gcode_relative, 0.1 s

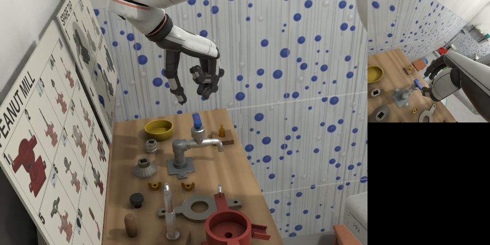R 401 -431 219, 0 -1 -100, -98 -21 0, 38, tips 21 37 177, 34 96 178, 8 96 177, -14 57 94, -30 56 85. Base. Camera 654 479 668, -21 -85 -49, -96 28 -9

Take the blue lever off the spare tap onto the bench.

G91 G1 X0.2 Y0.1 Z-5.6 A0.2 B0.0 C-5.7 S38.1
